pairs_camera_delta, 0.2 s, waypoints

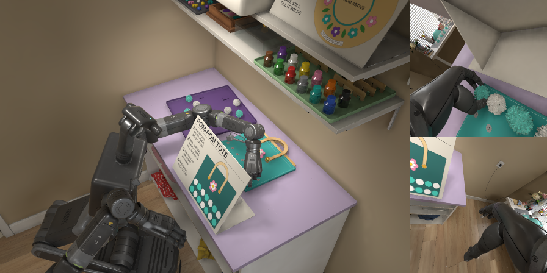R -131 325 1148, 3 73 68, 100 2 -6, 96, tips 15 -12 123, 21 106 124, 4 106 125, -13 107 122, -28 104 102. L 190 192 1570, 4 74 67, 12 -67 73, 28, tips 15 -26 124, 24 -69 125, 6 -68 125, -10 -43 56, -22 -42 51. Base. Camera 2060, -3 -73 -68

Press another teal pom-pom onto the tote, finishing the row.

R: position x=+1 y=+0 z=+0 rotation rx=-0.1 ry=-0.1 rz=+0.1 | L: position x=-1 y=+10 z=+10 rotation rx=+0.5 ry=-0.3 rz=+0.4 grip=-15 thumb thumb_x=+4 thumb_y=-33 thumb_z=-13 index index_x=-2 index_y=+16 index_z=-5 middle middle_x=+0 middle_y=+15 middle_z=-6 ring ring_x=+0 ring_y=+0 ring_z=+0 little little_x=+1 little_y=+1 little_z=+0 | base forward=+0 left=+0 turn_left=+0.0
